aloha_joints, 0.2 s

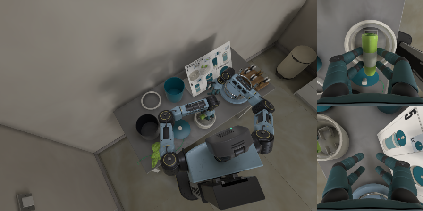R joints 53 39 -48 81 78 -88 32, 544 -189 130, 1 38 -93, 100 -4 0, 26, tips 19 -21 131, 19 21 131, -19 21 131, -19 -21 131. L joints 72 -2 -88 86 71 -92 105, 374 -104 111, 0 0 -100, -95 -30 0, 26, tips 18 20 130, 19 -22 130, -19 -22 130, -19 21 131. Torso joints 669. Base. Camera 3 230 1313, 40 -1 -91, -22 -97 -9
[1.250, -0.033, -1.529, 1.500, 1.244, -1.602, 1.825, 0.23, 0.018, 0.020, 0.130, 0.019, -0.022, 0.130, -0.019, -0.022, 0.130, -0.019, 0.021, 0.131, 0.927, 0.689, -0.842, 1.418, 1.369, -1.540, 0.561, 0.23, 0.019, -0.021, 0.131, 0.019, 0.021, 0.131, -0.019, 0.021, 0.131, -0.019, -0.021, 0.131, 0.669, 0.000, 0.000, 0.000]

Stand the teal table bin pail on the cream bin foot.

[1.217, -0.038, -1.587, 1.463, 1.221, -1.537, 1.814, 0.10, 0.018, 0.010, 0.127, 0.019, -0.005, 0.125, -0.019, -0.005, 0.125, -0.019, 0.004, 0.124, 0.928, 0.689, -0.842, 1.418, 1.369, -1.541, 0.562, 0.24, 0.019, -0.021, 0.131, 0.019, 0.022, 0.131, -0.019, 0.021, 0.131, -0.019, -0.021, 0.131, 0.669, 0.000, 0.000, 0.000]
